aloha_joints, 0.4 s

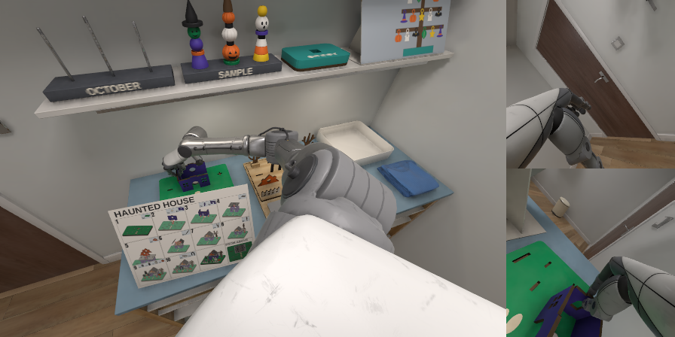R joints 30 53 -38 84 71 -42 -35, 697 -381 903, 21 -9 -97, 62 78 6, 0, tips 17 43 133, 18 58 135, 7 49 68, -11 46 60. L joints -10 52 -20 132 -7 -50 57, 520 354 1042, 46 0 -89, -89 0 -46, 104, tips 9 10 133, 25 -112 135, 6 -113 135, -11 -113 131. Torso joints 872. Base. Head -58 47. Camera 96 -68 1570, 36 -58 -73, -85 -53 0
[-0.182, 0.906, -0.342, 2.312, -0.128, -0.867, 1.000, 1.00, 0.009, 0.010, 0.133, 0.025, -0.112, 0.135, 0.006, -0.113, 0.135, -0.011, -0.113, 0.131, 0.521, 0.917, -0.661, 1.472, 1.239, -0.733, -0.619, 0.00, 0.017, 0.043, 0.133, 0.018, 0.058, 0.135, 0.007, 0.049, 0.068, -0.011, 0.046, 0.060, 0.872, 0.000, 0.000, 0.000, -1.014, 0.821]

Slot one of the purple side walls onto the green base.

[-0.182, 0.906, -0.342, 2.312, -0.128, -0.866, 1.000, 1.00, 0.009, 0.010, 0.133, 0.025, -0.112, 0.135, 0.006, -0.113, 0.135, -0.011, -0.113, 0.131, 0.478, 0.927, -0.628, 1.484, 1.285, -0.673, -0.667, 0.00, 0.019, 0.072, 0.119, 0.024, 0.028, 0.118, 0.007, 0.049, 0.067, -0.011, 0.045, 0.061, 0.872, 0.000, 0.000, 0.000, -1.013, 0.821]
